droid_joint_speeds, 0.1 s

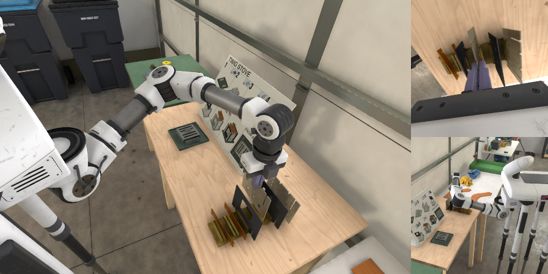R joints -12 108 82 101 71 94 23, 606 -322 142, 1 0 -100, 91 -41 1, 2. Torso joints 589. Base. Camera 230 -477 653, 54 52 -67, 70 -71 2

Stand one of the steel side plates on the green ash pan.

[-0.52, -0.09, -0.21, 0.17, 0.05, 0.16, 1.02, 0.97, 0.000, 0.000, 0.000, 0.00]
